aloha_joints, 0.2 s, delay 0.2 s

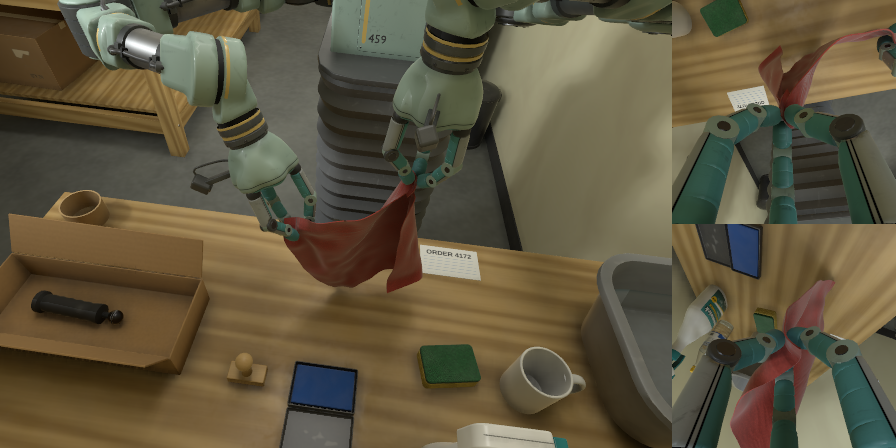R joints 86 47 -81 109 -113 80 56, 526 -133 234, 21 43 -88, -95 31 -8, 4, tips 0 -8 146, 9 6 148, -10 6 148. L joints 110 14 -92 85 -110 116 -39, 504 24 350, 0 0 -100, 32 -95 0, 5, tips 0 9 147, 8 -7 147, -9 -7 147. Torso joints 466. Camera 890 -54 676, -66 -3 -75, -12 99 6
[1.927, 0.249, -1.606, 1.479, -1.916, 2.027, -0.687, 0.03, 0.000, 0.009, 0.147, 0.008, -0.007, 0.147, -0.009, -0.007, 0.147, 1.496, 0.813, -1.420, 1.895, -1.973, 1.396, 0.972, 0.03, 0.000, -0.008, 0.146, 0.009, 0.006, 0.148, -0.010, 0.006, 0.148, 0.466]

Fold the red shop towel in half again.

[1.898, 0.218, -1.650, 1.370, -1.921, 1.992, -0.832, 0.00, 0.000, 0.005, 0.144, 0.009, -0.005, 0.147, -0.009, -0.005, 0.147, 1.711, 0.699, -1.564, 1.679, -1.923, 1.687, 0.658, 0.00, 0.000, -0.006, 0.145, 0.007, 0.004, 0.147, -0.007, 0.004, 0.146, 0.466]
